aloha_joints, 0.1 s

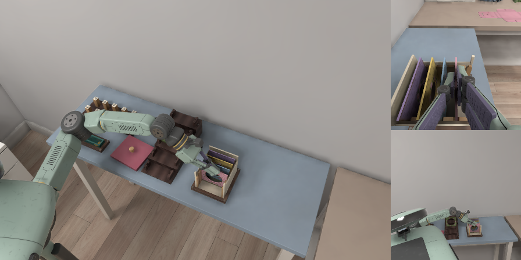R joints 7 100 76 96 70 50 9, 435 -602 1011, -31 -73 -60, -92 39 0, 3. Torso joints 583. Base. Camera -169 -607 1996, 62 7 -78, 6 -100 -4
[0.117, 1.752, 1.328, 1.680, 1.224, 0.872, 0.161, 0.02, 0.583, 0.000, 0.000, 0.000]

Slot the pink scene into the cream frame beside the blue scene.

[0.117, 1.752, 1.328, 1.680, 1.224, 0.872, 0.161, 0.15, 0.583, 0.000, 0.000, 0.000]
